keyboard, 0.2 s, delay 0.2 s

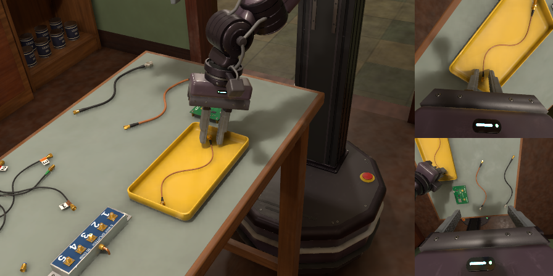R -138 352 929, 0 100 0, -86 0 52, 110. L -31 575 743, -21 97 -14, -97 -23 -9, 22. Camera 599, -4 61 79, 100 7 0

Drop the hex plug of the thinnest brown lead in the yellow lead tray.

L> d2 r26 w1
